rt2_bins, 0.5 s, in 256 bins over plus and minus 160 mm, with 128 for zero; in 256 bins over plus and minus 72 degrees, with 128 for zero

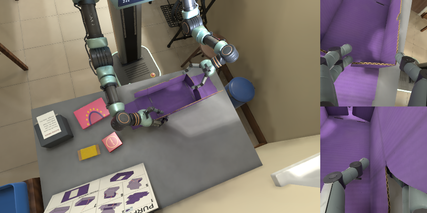R 659 -119 56, 13 87 -48, 98 -2 22, 21, tips 0 -17 145, 12 25 147, -12 18 146. L 543 109 75, -6 -72 -69, -96 -14 23, 77, tips 0 48 145, 12 -46 147, -12 -46 147. Base. Camera 832 -322 895, -25 24 -94, 45 89 11

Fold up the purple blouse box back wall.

0 127 131 126 128 128 128 231 128 134 128 128 128 128 128 129 128 128 128 128 128 128 128 88 128 130 128 128 127 128 128 127 128 128 128 128
